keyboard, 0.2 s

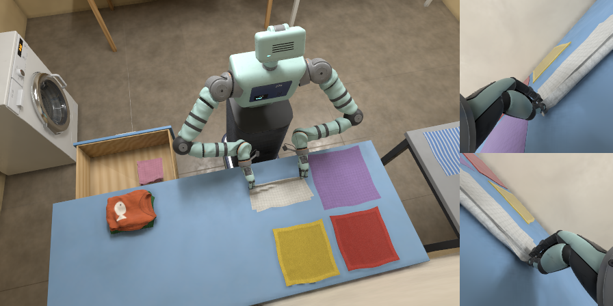R 112 1326 440, 9 92 -37, 20 -38 -90, 0, tips 13 38 102, 18 46 105, 4 43 103. L 375 1326 498, 9 92 -37, -20 38 90, 0, tips 17 -39 102, 19 -49 106, 4 -40 102. Base. Camera 2147, 0 90 43, 100 0 0

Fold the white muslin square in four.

R> a1 f2 w3 k1 L> a1 f3 w4
